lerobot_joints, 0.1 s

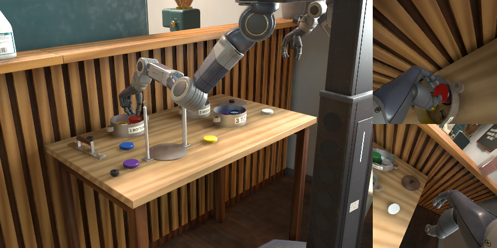R joints 77 42 -54 125 45 -103 10, 402 -318 255, 0 0 -100, 100 0 0, 53, tips 15 13 124, 24 81 125, 6 81 125, -10 40 66, -22 39 59. L joints 48 45 -55 66 24 -59 21, 619 373 75, 0 0 -100, -96 -28 0, 24, tips 15 -28 124, 24 -67 125, 6 -67 125, -9 -40 66, -21 -39 59. Torso joints 622. Base. Camera -788 1049 579, 78 -52 -34, -56 -83 -2
{"right_j1.pos": 76.8, "right_j2.pos": 41.7, "right_j3.pos": -53.9, "right_j4.pos": 125.3, "right_j5.pos": 45.2, "right_j6.pos": -102.7, "right_j7.pos": 10.3, "right_grip.pos": 55, "right_thumb_x.pos": 15.4, "right_thumb_y.pos": 12.7, "right_thumb_z.pos": 124.4, "right_index_x.pos": 23.9, "right_index_y.pos": 80.8, "right_index_z.pos": 125.5, "right_middle_x.pos": 6.1, "right_middle_y.pos": 80.8, "right_middle_z.pos": 125.3, "right_ring_x.pos": -9.9, "right_ring_y.pos": 40.0, "right_ring_z.pos": 66.2, "right_little_x.pos": -21.7, "right_little_y.pos": 39.1, "right_little_z.pos": 59.3, "left_j1.pos": 47.7, "left_j2.pos": 45.2, "left_j3.pos": -55.3, "left_j4.pos": 65.9, "left_j5.pos": 23.5, "left_j6.pos": -59.5, "left_j7.pos": 20.5, "left_grip.pos": 25, "left_thumb_x.pos": 15.1, "left_thumb_y.pos": -27.6, "left_thumb_z.pos": 124.5, "left_index_x.pos": 24.0, "left_index_y.pos": -66.7, "left_index_z.pos": 125.2, "left_middle_x.pos": 5.7, "left_middle_y.pos": -67.0, "left_middle_z.pos": 125.1, "left_ring_x.pos": -9.5, "left_ring_y.pos": -40.4, "left_ring_z.pos": 66.0, "left_little_x.pos": -21.0, "left_little_y.pos": -38.7, "left_little_z.pos": 59.4, "t1.pos": 621.8, "forward.pos": 0.0, "left.pos": 0.0, "turn_left.pos": 0.0}

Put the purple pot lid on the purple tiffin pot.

{"right_j1.pos": 76.9, "right_j2.pos": 41.6, "right_j3.pos": -54.0, "right_j4.pos": 125.4, "right_j5.pos": 45.1, "right_j6.pos": -102.6, "right_j7.pos": 10.2, "right_grip.pos": 55, "right_thumb_x.pos": 15.3, "right_thumb_y.pos": 12.9, "right_thumb_z.pos": 124.3, "right_index_x.pos": 23.9, "right_index_y.pos": 80.9, "right_index_z.pos": 125.5, "right_middle_x.pos": 6.0, "right_middle_y.pos": 80.4, "right_middle_z.pos": 125.3, "right_ring_x.pos": -9.9, "right_ring_y.pos": 40.0, "right_ring_z.pos": 66.3, "right_little_x.pos": -21.6, "right_little_y.pos": 39.1, "right_little_z.pos": 59.4, "left_j1.pos": 47.9, "left_j2.pos": 45.2, "left_j3.pos": -55.3, "left_j4.pos": 66.3, "left_j5.pos": 23.5, "left_j6.pos": -59.6, "left_j7.pos": 20.6, "left_grip.pos": 25, "left_thumb_x.pos": 15.3, "left_thumb_y.pos": -27.3, "left_thumb_z.pos": 124.5, "left_index_x.pos": 24.1, "left_index_y.pos": -66.8, "left_index_z.pos": 125.2, "left_middle_x.pos": 5.5, "left_middle_y.pos": -67.2, "left_middle_z.pos": 125.1, "left_ring_x.pos": -9.5, "left_ring_y.pos": -40.3, "left_ring_z.pos": 65.9, "left_little_x.pos": -20.7, "left_little_y.pos": -38.7, "left_little_z.pos": 59.3, "t1.pos": 622.2, "forward.pos": -0.2, "left.pos": -0.2, "turn_left.pos": 0.0}
